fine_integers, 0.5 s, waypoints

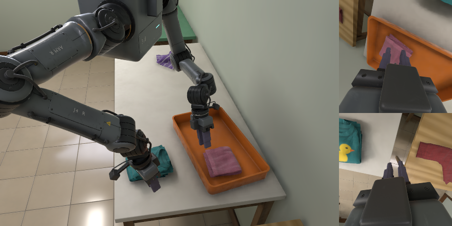R 236 -385 193, 23 12 -97, 81 -58 11, 18. L 344 -87 136, 27 -26 -93, -68 63 -38, 28. Base. Camera 455 -880 933, -25 74 -63, 95 32 0
23559,-38473,19316,-27589,-14358,-4059,1767,34391,-8719,13593,-11764,26995,-5291,2779,0,0,0

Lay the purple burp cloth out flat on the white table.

23494,-38276,19245,-27580,-14348,-4061,1767,34324,-8502,13554,-11761,27000,-5270,2779,-2781,5963,737
